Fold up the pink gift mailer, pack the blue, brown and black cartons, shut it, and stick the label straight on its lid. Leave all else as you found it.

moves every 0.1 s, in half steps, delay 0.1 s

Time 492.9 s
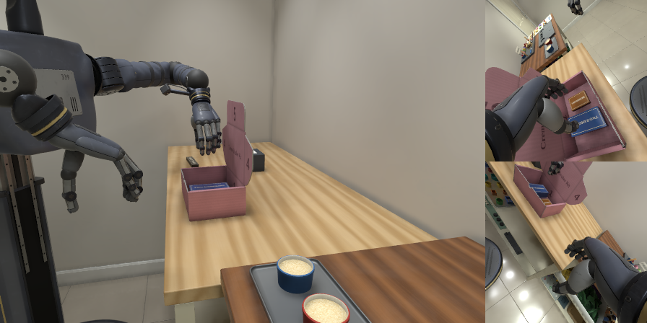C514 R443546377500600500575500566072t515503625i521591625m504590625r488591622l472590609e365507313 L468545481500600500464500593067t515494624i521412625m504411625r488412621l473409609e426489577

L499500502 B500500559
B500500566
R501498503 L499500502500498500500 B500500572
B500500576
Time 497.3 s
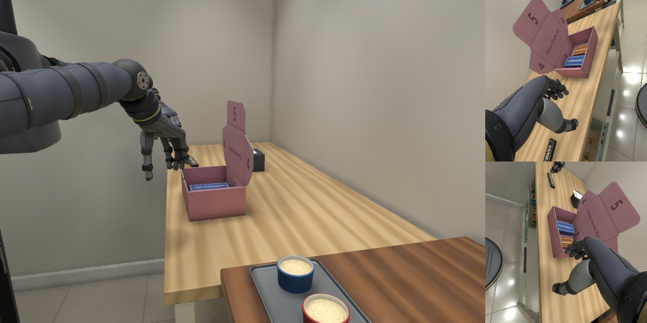C514 R454546420500600500534500594072t515503625i521591625m504590625r488591622l472590609e415507325 L428547534500600500412500547053t515488624i521419625m504421625r488416621l473415609e338491586

L517506567500464500500i500503500m501500500r500505500
L517508567502466501500t501486499i500508500m500504500
L519508570502466501500t500497500i500502500m500501500
L519506570501464498500t501489499i500507499m500504500
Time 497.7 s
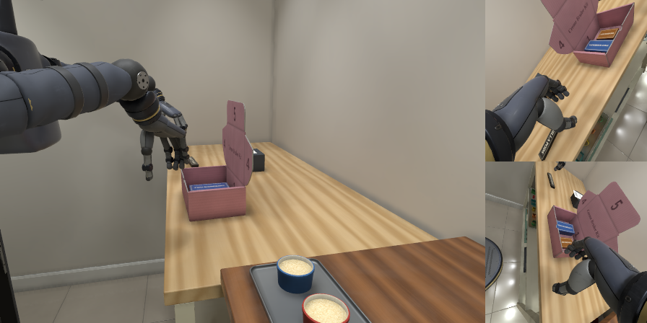C514 R454546420500600500534500594072t515503625i521591625m504590625r488591622l472590609e415507325 L432548549500600500403500523040t515479624i521425625m504423625r488422621l473420609e335492586

L517506567501464498500t499506501i500497500m500499500
L517508567502464501500
L517508569502464501500
L520512572500464500500t500503500
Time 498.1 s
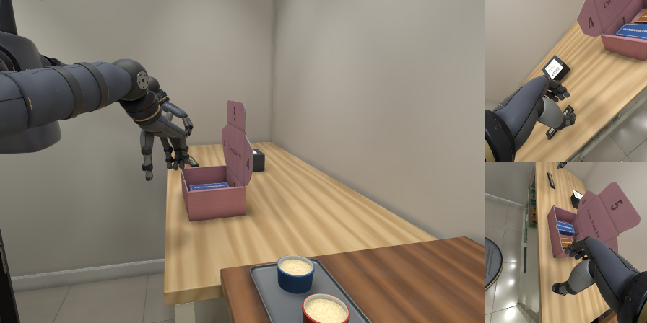C514 R454546420500600500534500594072t515503625i521591625m504590625r488591622l472590609e415507325 L435550564500600500400500496044t515482625i521423625m504423625r488422621l473420609e335492586

L520518577500466500500
L521530581502470501500
L520542583502474501500e525496500
L520558579501484498500e530498500
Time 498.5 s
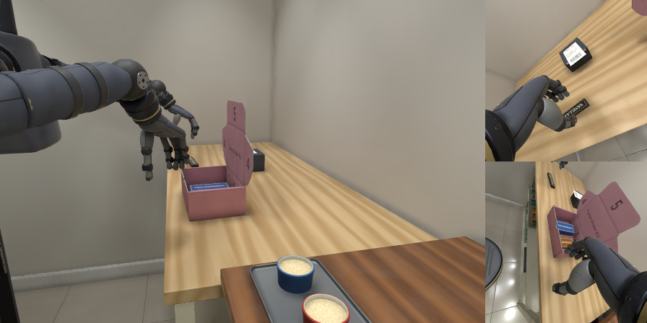C514 R454546420500600500534500594072t515503625i521591625m504590625r488591622l472590609e415507325 L440555581500600500404499472046t515484624i521423625m504422625r488422621l473420609e339492586

L517564567501494498500e530502500
L507544541e519502500
L502516513
L500500500
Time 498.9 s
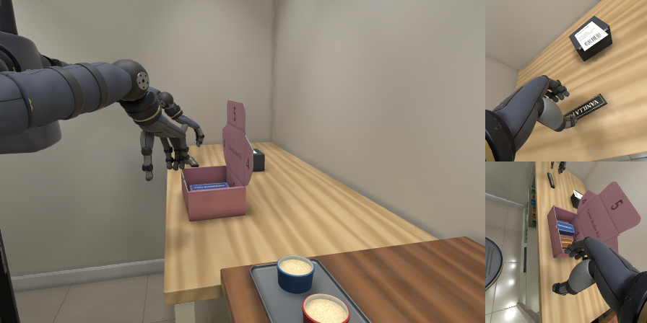C514 R454546420500600500534500594072t515503625i521591625m504590625r488591622l472590609e415507325 L443565592500600500405500468046t515484624i521423625m504422625r488422621l473420609e343492586

hold
hold
hold
L502500501
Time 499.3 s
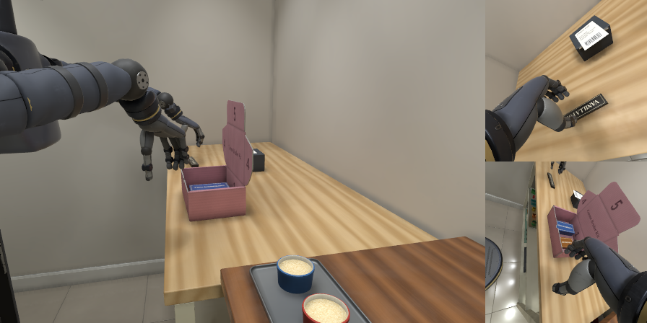C514 R454546420500600500534500594072t515503625i521591625m504590625r488591622l472590609e415507325 L443565592500600500405500468046t515484624i521423625m504422625r488422621l473420609e343492587

hold
hold
L501500498
hold
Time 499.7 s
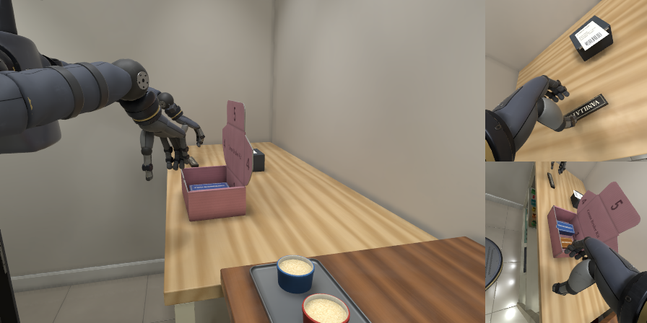C514 R454546420500600500534500594072t515503625i521591625m504590625r488591622l472590609e415507325 L443565592500600500405500468046t515484624i521423625m504422625r488422621l473420609e343492587

hold
L498532499
L496564499500498500500
L496572499
L497560501
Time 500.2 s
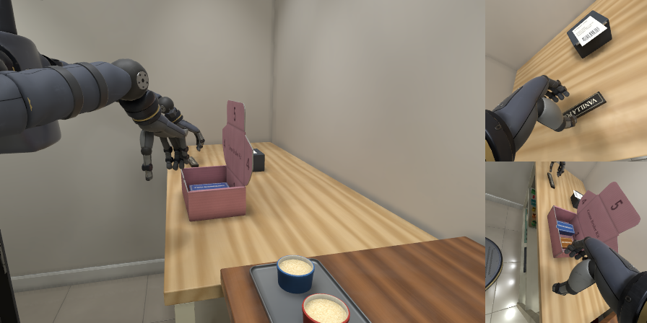C514 R454546420500600500534500594072t515503625i521591625m504590625r488591622l472590609e415507325 L442574592500600500406500467046t515484624i521423625m504422625r488422621l473420609e346494587

L498550499
L498540499
L500522500
hold
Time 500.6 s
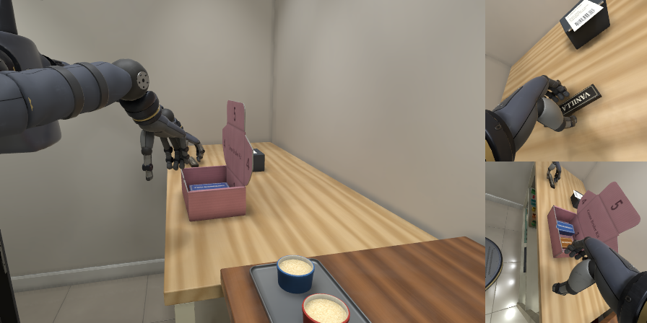C514 R454546420500600500534500594072t515503625i521591625m504590625r488591622l472590609e415507325 L442584592500600500406500467046t515484624i521423625m504422625r488422621l473420609e349496586

L500500500
hold
Lt500496500i500504500m500504500r500504500l500505500
Lt500495500i500505500r500505500l500506500
Lt500495500i500505500m500504500r500505500l500506500
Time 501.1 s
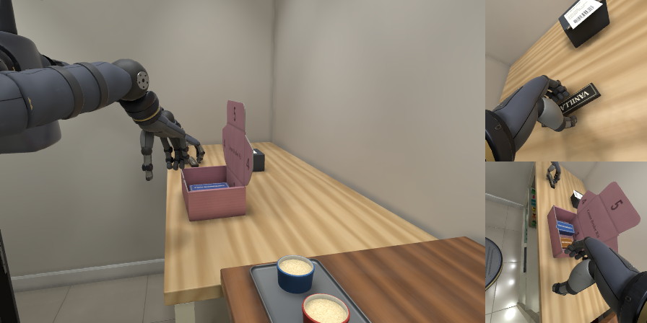C514 R454546420500600500534500594072t515503625i521591625m504590625r488591622l472590609e415507325 L442584592500600500406500467042t515482624i521425625m504424625r488424621l473423609e349496586

Lt500495500i500505500m500504500r500505500l500506500
Lt500496500i500505500m500504500r500505500l500505500
Lt500496500i500505500m500504500r500505500l500505500
Lt500496500i500505500m500504500r500505500l500505500
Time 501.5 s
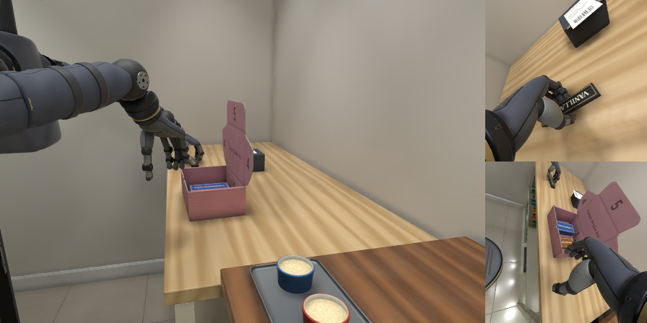C514 R454546420500600500534500594072t515503625i521591625m504590625r488591622l472590609e415507325 L442584592500600500406500467031t515476625i521431625m504429625r488430621l473430609e349496586

Lt500495500i500505500m500504500r500505500l500505500
Lt500500499i501500500m500504501r500505500l500504500
Li500499500m500504501r500499500l500504500
Lt500497500i500502500m500500499r500501500
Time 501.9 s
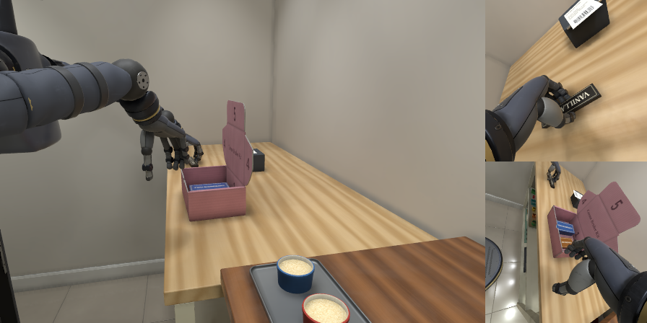C514 R454546420500600500534500594072t515503625i521591625m504590625r488591622l472590609e415507325 L442584592500600500406500467028t515476625i521433626m504434626r488435622l473435609e349496586

Lt500492499i500505499m500500499
Lt500487498i500507499m500501499
Lt501486497i500507498m500503499r500502499
Lr500503499
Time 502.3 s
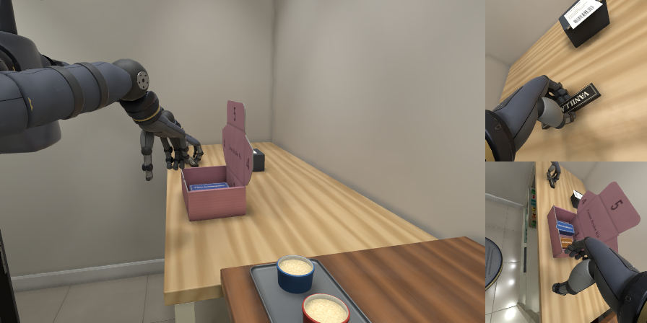C514 R454546420500600500534500594072t515503625i521591625m504590625r488591622l472590609e415507325 L442584592500600500406500467026t515475625i521434626m504433625r488434622l473438609e349496586

Li499508498m500504499
Lm500503499
Lt500487497
hold
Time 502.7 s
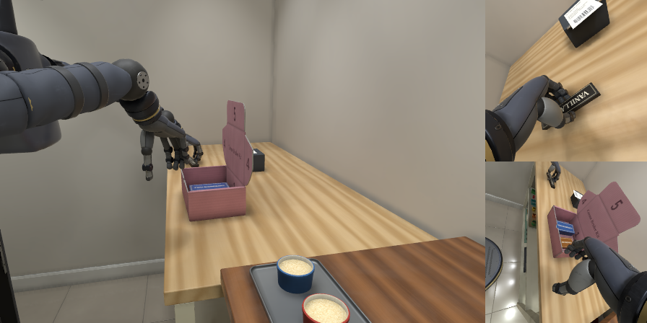C514 R454546420500600500534500594072t515503625i521591625m504590625r488591622l472590609e415507325 L442584592500600500406500467025t515474625i521434626m504434625r487435622l473438609e349496586

L500496500
L500472500
L500444500
L500424500
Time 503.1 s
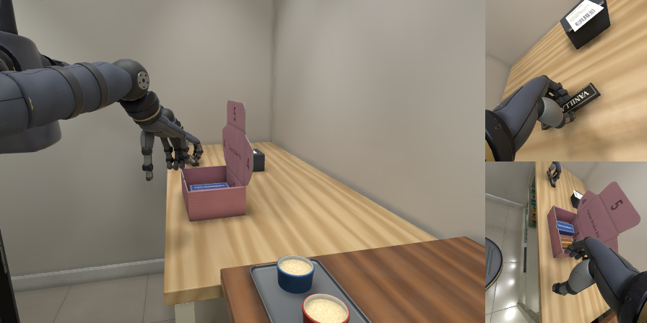C514 R454546420500600500534500594072t515503625i521591625m504590625r488591622l472590609e415507325 L442578592500600500406500467025t515474625i521434626m504434625r487435622l473438609e347495586

L501416498
L501408496
L501404490
L504414463
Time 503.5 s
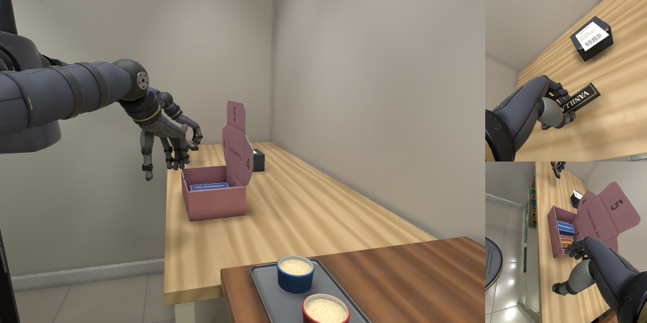C514 R454546420500600500534500594072t515503625i521591625m504590625r488591622l472590609e415507325 L443559591500600500406500467025t515474625i521434626m504434625r487435622l473438609e341492586

L508434433499502502500e503484499
L512460409e522482499
L513480399e527484501
L512490396500502500500
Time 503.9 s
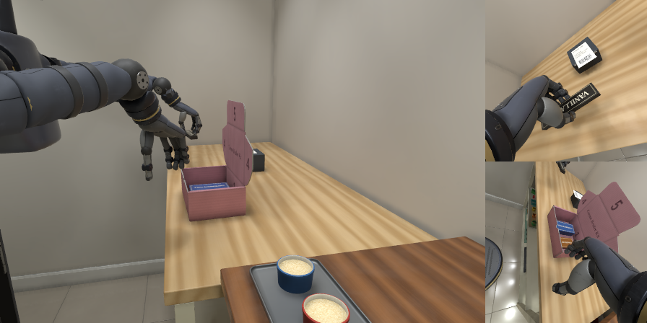C514 R454546420500600500534500594072t515503625i521591625m504590625r488591622l472590609e415508325 L444549574500600500405500468025t515474625i521434626m504434625r487435622l473438609e344489586

L510492396
L510494396
L510496396500502500500
L513494394e572480488
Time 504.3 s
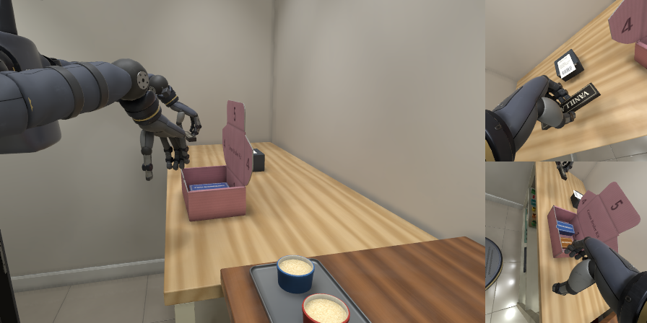C514 R454546420500600500534500594072t515503625i521591625m504590625r488591622l472590609e415507325 L447548551500600500405500469025t515474625i521434626m504434625r487435622l473438609e355487586

L513494394499502502500e580476483
L515496395e589480475
L518498396498502499500t499487497e591484470
L526504399498504499500e596490461
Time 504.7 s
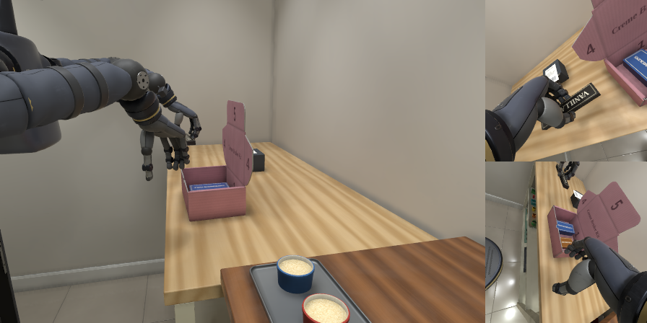C514 R454546420500600500534500594072t515503625i521591625m504590625r488591622l472590609e415507325 L450547529500600500405500470025t515474625i521434626m504434625r487435622l473438609e373482581

L533510403e598492453
L540516406500502500500e599498445
L545518405e598504436
L548522409500502500500e591510432
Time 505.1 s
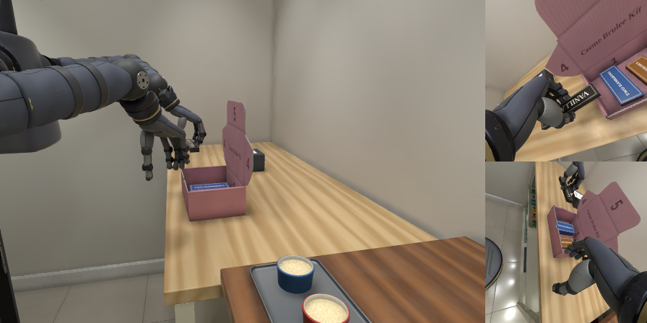C514 R454546420500600500534500594072t515503625i521591625m504590625r488591622l472590609e415507325 L458550508500600500404500471025t515474625i521434626m504434625r487435622l473438609e394482569

L549522411e585514425
L549524411e577518423
L549524411500502500500e569518420
L549522411e562518418
